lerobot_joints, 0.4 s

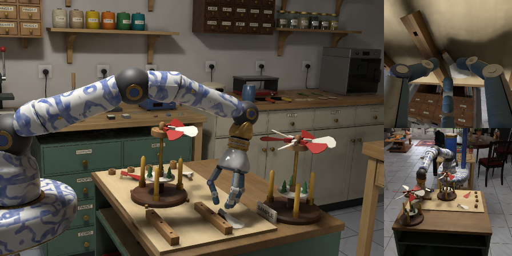R joints 22 61 16 51 -27 86 40, 590 -201 58, -29 -16 -94, 69 -72 -9, 32, tips 0 -24 147, 21 12 146, -21 12 147. Torso joints 540. Base. Camera 0 -1167 519, 43 87 -22, 90 -44 4
{"j1.pos": 21.7, "j2.pos": 60.7, "j3.pos": 16.2, "j4.pos": 51.2, "j5.pos": -26.7, "j6.pos": 85.6, "j7.pos": 39.7, "grip.pos": 22, "thumb_x.pos": 0.0, "thumb_y.pos": -24.0, "thumb_z.pos": 146.6, "index_x.pos": 20.6, "index_y.pos": 11.9, "index_z.pos": 146.4, "middle_x.pos": -20.5, "middle_y.pos": 11.9, "middle_z.pos": 146.6, "t1.pos": 539.7, "forward.pos": 0.0, "left.pos": 0.0, "turn_left.pos": 0.0}

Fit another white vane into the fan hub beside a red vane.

{"j1.pos": 22.5, "j2.pos": 60.5, "j3.pos": 15.9, "j4.pos": 55.1, "j5.pos": -26.8, "j6.pos": 81.9, "j7.pos": 40.5, "grip.pos": 22, "thumb_x.pos": 0.0, "thumb_y.pos": -23.5, "thumb_z.pos": 146.6, "index_x.pos": 19.6, "index_y.pos": 11.4, "index_z.pos": 146.4, "middle_x.pos": -19.5, "middle_y.pos": 11.4, "middle_z.pos": 146.6, "t1.pos": 539.7, "forward.pos": 0.0, "left.pos": 0.1, "turn_left.pos": 0.0}
